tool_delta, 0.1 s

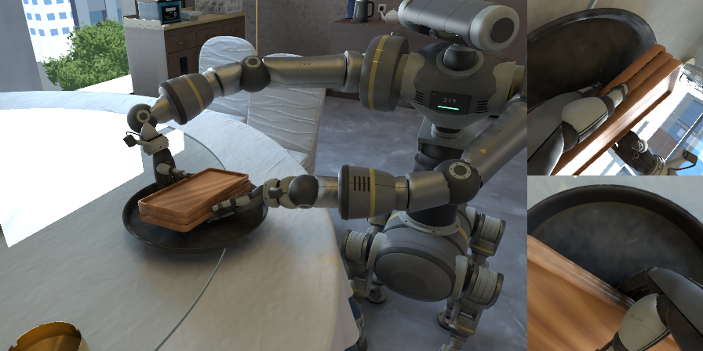R -192 493 874, 78 35 -52, -30 94 18, 81, tips 13 -11 103, 17 80 106, 3 90 105, -10 90 102, -24 88 86. L -102 451 827, -84 -41 36, 45 -89 3, 41, tips 57 -74 73, 28 -123 78, 5 -132 82, -19 -124 78, -42 -107 65. Camera 553, 0 46 89, 100 -1 0

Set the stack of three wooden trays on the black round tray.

R501502497491500500500t500500500i500495501m500500500r500500500 L501503496504499500502t500500500i501498494m500500500r500500500l499500498
